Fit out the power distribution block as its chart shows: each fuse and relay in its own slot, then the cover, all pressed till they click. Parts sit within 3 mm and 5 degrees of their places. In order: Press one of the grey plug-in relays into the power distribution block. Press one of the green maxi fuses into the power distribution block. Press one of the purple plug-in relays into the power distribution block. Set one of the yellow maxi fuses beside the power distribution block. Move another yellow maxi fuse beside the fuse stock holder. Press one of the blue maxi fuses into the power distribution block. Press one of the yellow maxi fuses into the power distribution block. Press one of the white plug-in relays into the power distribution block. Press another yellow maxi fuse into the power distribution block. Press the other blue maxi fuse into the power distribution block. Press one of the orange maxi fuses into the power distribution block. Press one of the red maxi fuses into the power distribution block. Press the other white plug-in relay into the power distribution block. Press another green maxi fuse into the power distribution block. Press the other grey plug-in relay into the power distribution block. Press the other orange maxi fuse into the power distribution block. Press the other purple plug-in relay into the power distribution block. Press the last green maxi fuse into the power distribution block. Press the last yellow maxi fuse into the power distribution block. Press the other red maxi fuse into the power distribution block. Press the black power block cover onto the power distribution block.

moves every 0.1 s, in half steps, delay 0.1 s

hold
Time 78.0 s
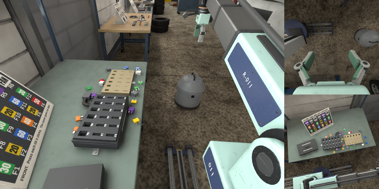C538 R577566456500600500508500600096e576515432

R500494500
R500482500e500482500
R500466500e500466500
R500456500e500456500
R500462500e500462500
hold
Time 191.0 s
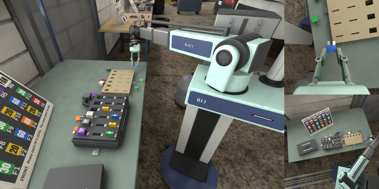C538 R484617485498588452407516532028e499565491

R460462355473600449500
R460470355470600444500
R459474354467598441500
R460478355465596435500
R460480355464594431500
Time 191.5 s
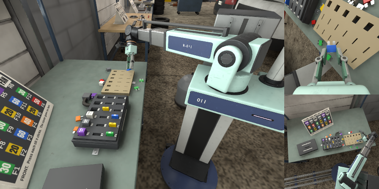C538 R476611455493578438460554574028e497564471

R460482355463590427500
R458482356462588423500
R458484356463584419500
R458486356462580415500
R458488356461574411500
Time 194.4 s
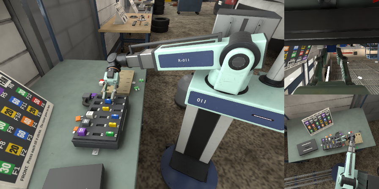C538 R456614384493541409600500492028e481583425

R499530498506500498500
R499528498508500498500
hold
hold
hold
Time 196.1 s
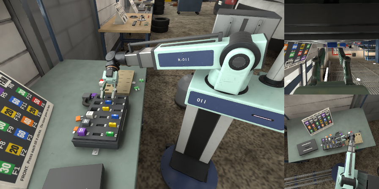C538 R454609383498548413600505500040e475574420

R421456424566416552506
R417466417570406557500
R416470415570400559500
R418474413568396558500
R420474414565396555500
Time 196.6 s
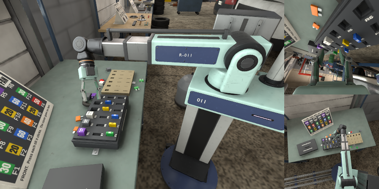C538 R439601367516585450573524564046e453550388

R423474418562398551500
R432476426556406545500
R449482442545428533500
R465490462531450522500
R481498478
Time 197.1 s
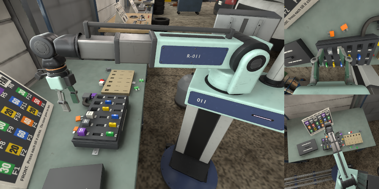C538 R425597352504600495513505599046e448541356

R491500490508488506500
hold
hold
hold
hold
hold
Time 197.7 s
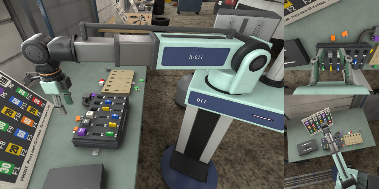C538 R423596350500600500505500600046e448541353

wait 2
R501572502500502500500
R499640502500504500500
R501672502
R501654502
R502614501
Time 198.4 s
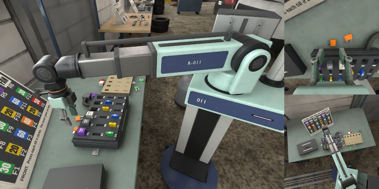C538 R423619351500600500507500600046e448560353

R501580502
R500554500
R500536500
R500522500
R500512500500502500485
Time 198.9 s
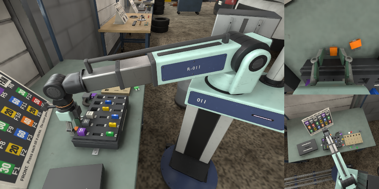C538 R423631351500600500507500600046e448571354

R500506500
hold
R500506500500500500500
hold
hold
R490488501500504500496
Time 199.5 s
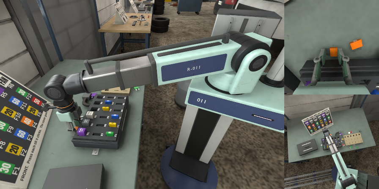C538 R423631351500600500507500600034e448571354

R478472502500512500500
R457472504500522500500
R443484503500532500500
R449508504500528500500
R466522503500518500500
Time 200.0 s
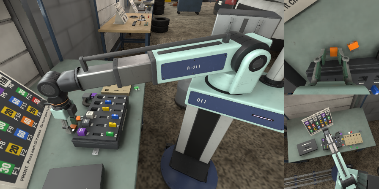C538 R417628351500600500520500598034e440568354

R486522502
R496516499
hold
R500504500
hold
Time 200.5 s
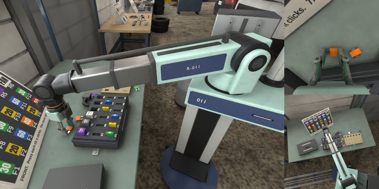C538 R414631351500600500525500597034e438571354

hold
R500502500500500500512
hold
hold
hold
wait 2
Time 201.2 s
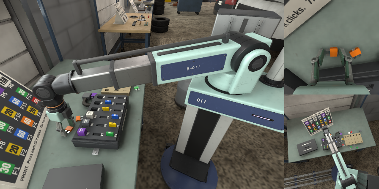C538 R414631351500600500525500597046e438571354

R498488501500498500500
R500466500498494501500
R501442504492474502500
R502428508485442504500
R503432512476408511500
R502446514471384516500
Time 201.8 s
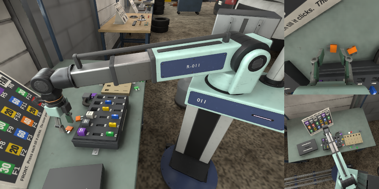C538 R414622352499600495506505600046e439562358

R504466515470370525494
R504478515468366536500
R504490513471368543500
R504500513475376551500
R503510512480396547500
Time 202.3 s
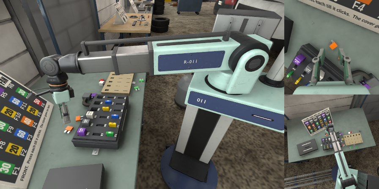C538 R415616355494595471425515564040e443561373

R503522510485424537500
R502522506492454525500
hold
R501508502500490506500
hold
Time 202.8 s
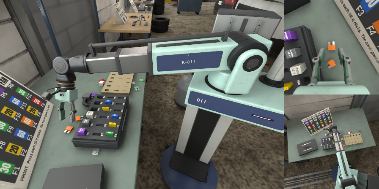C538 R415620356489591459403501526040e446565378

hold
hold
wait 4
R499518498
R499534496
R499546496
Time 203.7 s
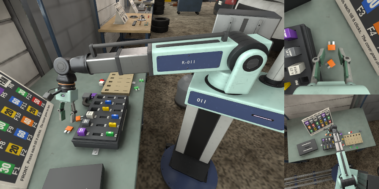C538 R415621356489591459403500525040e446567378

R501548498
R502542499
R500532500
R500522500
R500514500
